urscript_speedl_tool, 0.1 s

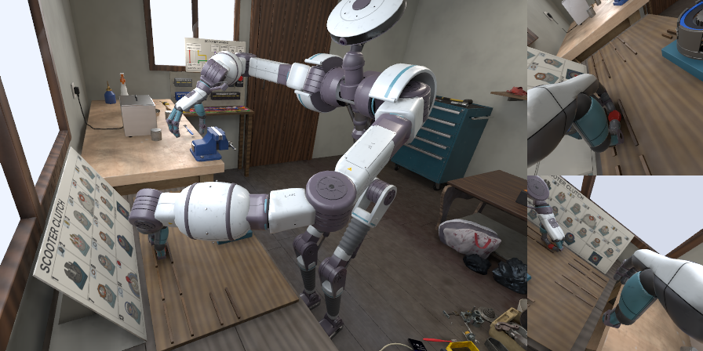R -271 361 1102, 0 100 -1, -85 -1 -53, 80, tips 21 8 153, 30 108 155, 6 108 154. L -280 634 702, 2 100 -4, 45 -5 -89, 10, tips 24 -36 133, 26 -78 135, 8 -54 81. Base. Camera 647, 3 44 90, 100 -8 0

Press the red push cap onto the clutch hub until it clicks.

speedl(in_tool([0.000, 0.000, 0.000, 0.00, 0.00, 0.00]), a=5) # right
rq_move(83) # right
set_thumb([0.000, 0.000, 0.000]) # right
set_index([0.000, 0.000, 0.000]) # right
set_middle([0.000, 0.000, 0.000]) # right
speedl(in_tool([-0.002, 0.001, -0.013, 0.00, 0.00, 0.00]), a=5) # left
rq_move(255) # left
set_thumb([0.000, 0.000, 0.000]) # left
set_index([0.000, 0.000, 0.000]) # left
set_middle([0.000, 0.000, 0.000]) # left
set_base([0.000, 0.000, 0.00])
